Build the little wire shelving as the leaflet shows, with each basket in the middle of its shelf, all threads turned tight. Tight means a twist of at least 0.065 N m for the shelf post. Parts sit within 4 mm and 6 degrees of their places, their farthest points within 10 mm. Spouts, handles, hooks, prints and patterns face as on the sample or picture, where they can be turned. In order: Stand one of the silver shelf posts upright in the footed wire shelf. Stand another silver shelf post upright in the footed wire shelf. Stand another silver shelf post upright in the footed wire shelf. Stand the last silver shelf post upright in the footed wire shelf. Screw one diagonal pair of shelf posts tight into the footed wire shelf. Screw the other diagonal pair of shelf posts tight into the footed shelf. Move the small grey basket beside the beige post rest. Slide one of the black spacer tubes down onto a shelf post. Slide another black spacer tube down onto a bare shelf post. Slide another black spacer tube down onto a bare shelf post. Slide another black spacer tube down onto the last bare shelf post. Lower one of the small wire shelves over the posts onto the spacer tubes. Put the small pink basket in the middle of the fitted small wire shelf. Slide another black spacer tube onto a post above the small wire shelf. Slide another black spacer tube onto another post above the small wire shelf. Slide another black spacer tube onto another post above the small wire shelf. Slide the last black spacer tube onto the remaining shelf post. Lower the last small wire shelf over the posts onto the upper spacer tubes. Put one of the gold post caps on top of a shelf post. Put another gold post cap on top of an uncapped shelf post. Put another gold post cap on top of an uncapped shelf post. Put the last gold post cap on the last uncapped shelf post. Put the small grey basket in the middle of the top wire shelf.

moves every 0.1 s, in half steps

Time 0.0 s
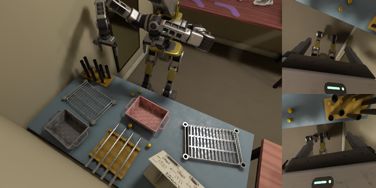C555 R438686468501600500408501539110e430623539 L514676449500600500408500539110e581638429

hold
hold
L497500505502498501500
L495500512507496504500
L493502521514492506500e508502498
L489500528519488509500e512498499
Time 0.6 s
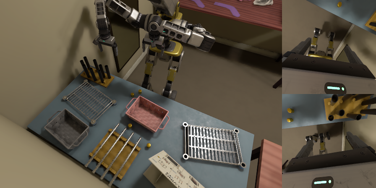C555 R438686468501600500408500539110e430623539 L513676453496600508406494534110e582639429

L487498535524486510500e512500499
L484494544529482513500e514502498
L481488549535478513500e516502498
L478480554541474513500e518504497
L475470557547468512500e520504496
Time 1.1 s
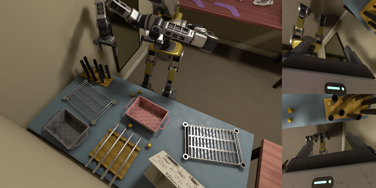C555 R438686468501600500408501539110e430623539 L508673465482593533404477512110e586639428

L471460558555464511500e522506496
L468448557561460510500e526506497
L466436549566456506500e526506497
L465422539571454502500e528508496
L463412523577450499500e530508498
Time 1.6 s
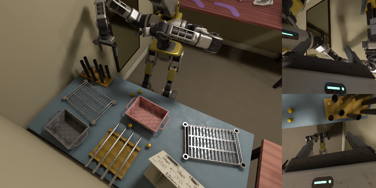C555 R438686468501600500408501539110e430623539 L498655479452555569413483453110e593640427

L460406505582448495500e532510497
L460402482588446494500e533510499
L461404457593444490500e533512499
L464410433598444487500e534510501
L468422411601446484500e534510501
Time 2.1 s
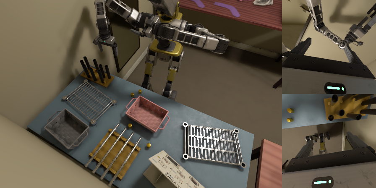C555 R438686468501600500408501539110e430623539 L487629469418501558450548428110e602642427

L475442391603446483500e534512501
L485464373607446482500
L498488363607446482500
L510512360605448482500
L524534364605448482500
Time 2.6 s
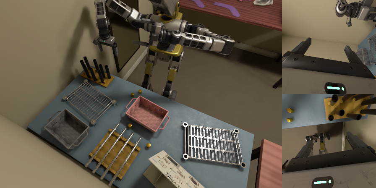C555 R438686468501600500408501539110e430623539 L487625432401487499487599495110e611645428

L537558373603448483500e531510508
L549578388599448482500e531516506
L558594404595448481500e529512506
L568604426591448482500e527508509
L576606447584450482500
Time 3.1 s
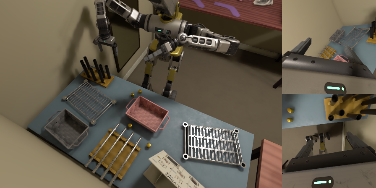C555 R438686468501600500408501539110e430623539 L503650406415526455483567572110e620648431

L581600469576452482500
L582592487570454482500
L579584500563456482500
L579574513557460480500
L574566520550464479500
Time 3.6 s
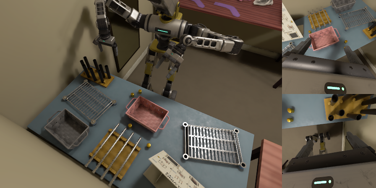C555 R438686468501600500408501539110e430623539 L525673406443568454455521587110e627650434

L570556526545468481500
L562546528537472483500e512510505
L554536528531476485500e509510504
L546530524527480486500e507508502
L537522521521484488500
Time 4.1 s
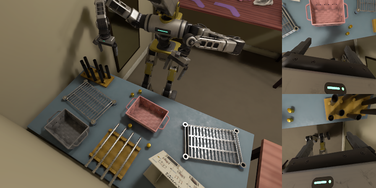C555 R438686468501600500408501539110e430623539 L541684413464587468437502577110e631652435

L528516517514488490500
L518510512509492493500
L508504506
L502500501502500499500
hold
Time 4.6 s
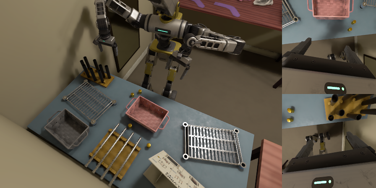C555 R438686468501600500408500539110e430623539 L544686415468591472433500574110e632652436

hold
L500500500
B500500506
B500500518
B500500533
R501500498 L502500499 B500500546
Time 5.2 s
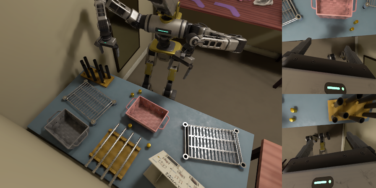C555 R441686462501600500406501534110e429623533 L550686415470591470429500571110e636652441

L502500499500498500500 B500500556
B500500564
R502500499 L502500501 B500500570
B500500571
B500500569
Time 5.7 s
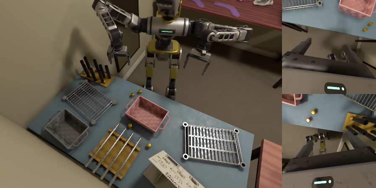C555 R461686438500600500400500510110e432623504 L579686420479591463413500550110e656652466

B500500565
B500500557
B500500546
R498500501 L498500499 B500500533
B500500519
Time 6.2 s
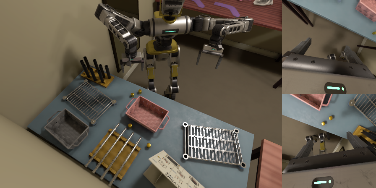C555 R480686424500600500400500491110e440623482 L599686429486591460406500533110e666652490

R498500501
R496500501 L498500499
R498500501
hold
hold
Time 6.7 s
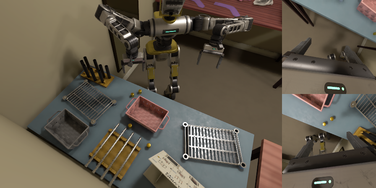C555 R482686423500600500401500489110e440623481 L600686430487591460405500531110e666652491

R500500500
R500500500499502498500
R502500499499506496500
R502498501498512494500
R504496501499516490500
